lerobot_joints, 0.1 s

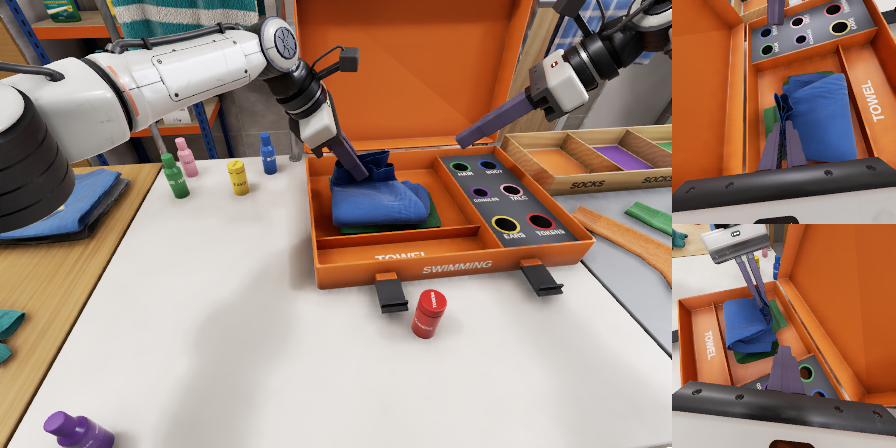R joints 99 51 -87 63 -57 73 -51, 631 -277 927, 32 59 -74, 88 -48 0, 0. L joints 100 -1 -101 39 124 -62 125, 646 -94 865, 18 -52 -83, -98 -6 -18, 8. Torso joints 202. Base. Head -5 42. Camera 153 -7 1178, 74 -7 -67, -9 -100 0
{"right_j1.pos": 99.1, "right_j2.pos": 51.4, "right_j3.pos": -87.4, "right_j4.pos": 63.2, "right_j5.pos": -57.2, "right_j6.pos": 73.4, "right_j7.pos": -51.2, "right_grip.pos": 0, "left_j1.pos": 99.6, "left_j2.pos": -1.0, "left_j3.pos": -101.3, "left_j4.pos": 39.4, "left_j5.pos": 123.8, "left_j6.pos": -62.1, "left_j7.pos": 125.2, "left_grip.pos": 6, "t1.pos": 202.2, "forward.pos": 0.0, "left.pos": 0.0, "turn_left.pos": 0.0, "pan.pos": -5.0, "tilt.pos": 42.1}

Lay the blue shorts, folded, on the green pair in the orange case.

{"right_j1.pos": 99.1, "right_j2.pos": 51.4, "right_j3.pos": -87.4, "right_j4.pos": 63.2, "right_j5.pos": -57.2, "right_j6.pos": 73.4, "right_j7.pos": -51.2, "right_grip.pos": 0, "left_j1.pos": 99.6, "left_j2.pos": -1.0, "left_j3.pos": -101.2, "left_j4.pos": 39.3, "left_j5.pos": 123.9, "left_j6.pos": -62.3, "left_j7.pos": 125.1, "left_grip.pos": 22, "t1.pos": 202.2, "forward.pos": 0.0, "left.pos": 0.0, "turn_left.pos": 0.0, "pan.pos": -5.0, "tilt.pos": 42.0}
